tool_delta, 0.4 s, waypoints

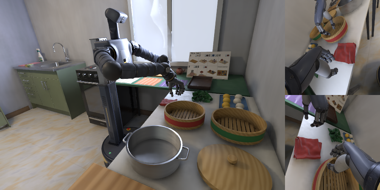R 186 396 902, 1 100 0, 82 0 58, 30, tips 15 24 124, 21 69 125, 4 70 126, -12 70 122, -28 72 109. L 179 406 1099, 0 100 0, -34 0 94, 29, tips 15 -25 124, 21 -69 125, 4 -69 125, -13 -70 122, -28 -72 109. Base. Camera 521, -3 39 92, 100 8 0

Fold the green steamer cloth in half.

R496502503500501500501t500500500i500500500m500500500r500500500l500500500 L497498503500501500501t500500500i500500500m500500500r500500500l500500500 B590500500
